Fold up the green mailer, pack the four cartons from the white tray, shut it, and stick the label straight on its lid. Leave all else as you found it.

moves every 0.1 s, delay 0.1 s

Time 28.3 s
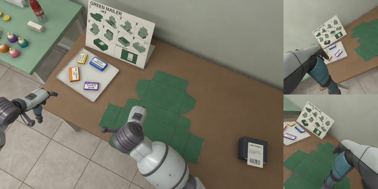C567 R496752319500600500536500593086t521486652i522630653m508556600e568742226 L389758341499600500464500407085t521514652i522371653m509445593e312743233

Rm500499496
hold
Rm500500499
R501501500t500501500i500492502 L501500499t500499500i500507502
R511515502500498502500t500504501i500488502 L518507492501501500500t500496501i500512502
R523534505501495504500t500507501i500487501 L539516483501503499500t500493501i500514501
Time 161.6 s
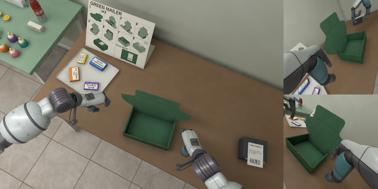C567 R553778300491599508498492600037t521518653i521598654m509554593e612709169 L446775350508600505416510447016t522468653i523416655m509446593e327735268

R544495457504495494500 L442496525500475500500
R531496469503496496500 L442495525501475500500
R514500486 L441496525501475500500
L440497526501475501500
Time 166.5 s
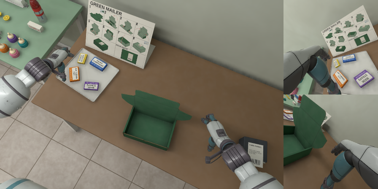C567 R582775312498599513490487599119t522486652i530629654m506630655e626695176 L400769404502599513485513402119t522514652i530373654m506370655e319723281

hold
hold
hold
hold
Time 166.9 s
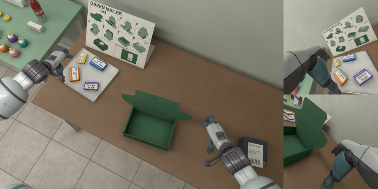C567 R581774311498599513490487599119t522486652i530629654m506630655e626695175 L399768402502599513485513402119t522514652i530373654m506370655e318723280

hold
hold
hold
hold
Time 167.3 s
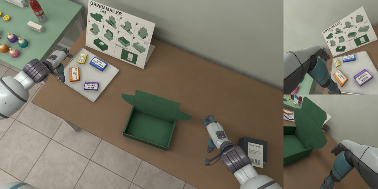C567 R581774311498599513490486599119t522486652i530629654m506630655e626695175 L399768402502599513485513402119t522514652i530373654m506370655e319723281

L497510506499511501500t500494501i500501500m500502499
L494518512498523502500t500491501i500505500m500506499
L490523515498529502500i500507500m500509500
L490522516499529501500t500494501i500506499m500510501
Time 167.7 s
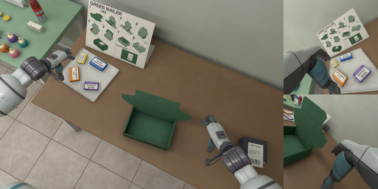C567 R581774311498599513490487599119t522486652i530629654m506630655e626695175 L397774405502599510461510409107t522505653i529380656m506375654e318719283

L490522515499528501500t499495500m500506500
L490522516499528501500i500499499m500505500
L491523515498528501500t500499500m499500500
L492524515498528502500t500496500i500503500m500502500
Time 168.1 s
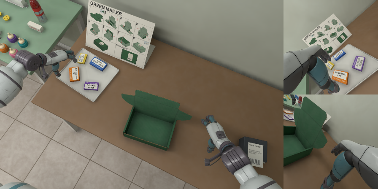C567 R581774311499599513490487599119t522486652i530629654m506630655e626695175 L394782410504600507432508428098t521501653i529383655m506382654e321718288

L492523516498529502500t500499500i501500500
L492523515498529502500t500499500m500501500
L493524515498529502500i501500500m500501500
L493523514498528503500t500501500i500501500
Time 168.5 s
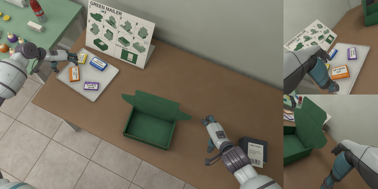C567 R581774311499599513490487599119t522486652i530629654m506630655e626695175 L390792417504600502407504465096t521499653i530383655m506383654e338727301

L496515510499519503500
hold
hold
L498499499500500501500
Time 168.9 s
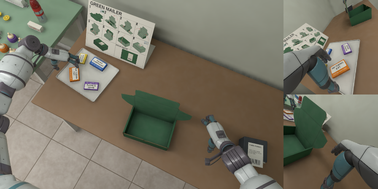C567 R581774311498599513490487599119t522486652i530629654m506630655e626695175 L389796419502600501402502481096t521500653i530384655m506384654e346728309

L499500499
hold
L504505499t500497500i500502500m500503500
L511511495t500496500i500504500m500505500
